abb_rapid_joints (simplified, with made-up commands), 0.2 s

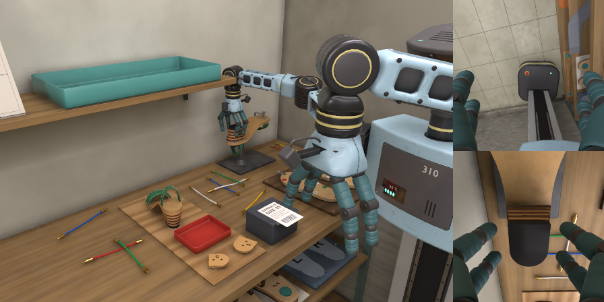R joints 55 114 -64 52 -76 93 20, 142 -771 171, 0 0 -100, -21 98 0, 66, tips 19 -41 131, 19 41 131, -19 40 131, -19 -40 131. L joints 142 10 -128 57 -35 102 -56, 503 109 375, 0 0 -100, 0 -100 0, 112, tips 19 66 131, 19 -66 131, -19 -66 131, -19 66 131. Torso joints 619. Base. Camera 859 436 675, -46 -80 -39, -87 50 0
T_ROB_R: MoveAbsJ [55.2,114.0,-63.7,51.9,-75.8,93.4,19.6], v10, fine, tool0;
T_ROB_R: g_MoveTo 66.1;
T_ROB_R: Set_thumb [18.6,-41.1,131.1];
T_ROB_R: Set_index [18.6,41.2,131.2];
T_ROB_R: Set_middle [-18.6,40.4,131.0];
T_ROB_R: Set_ring [-18.6,-40.4,131.0];
T_ROB_L: MoveAbsJ [142.4,10.2,-128.2,57.2,-35.3,101.5,-55.6], v10, fine, tool0;
T_ROB_L: g_MoveTo 111.7;
T_ROB_L: Set_thumb [18.6,66.1,131.0];
T_ROB_L: Set_index [18.6,-66.1,131.0];
T_ROB_L: Set_middle [-18.6,-66.1,131.0];
T_ROB_L: Set_ring [-18.6,66.1,131.0];
Set_torso [618.9];
Set_base [0.0,0.0,0.0];

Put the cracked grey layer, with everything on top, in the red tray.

T_ROB_R: MoveAbsJ [58.5,115.0,-71.9,53.8,-73.3,88.7,18.9], v200, fine, tool0;
T_ROB_R: Set_thumb [18.6,-40.9,131.1];
T_ROB_R: Set_index [18.6,41.4,131.1];
T_ROB_R: Set_middle [-18.6,40.0,131.1];
T_ROB_R: Set_ring [-18.6,-40.1,131.1];
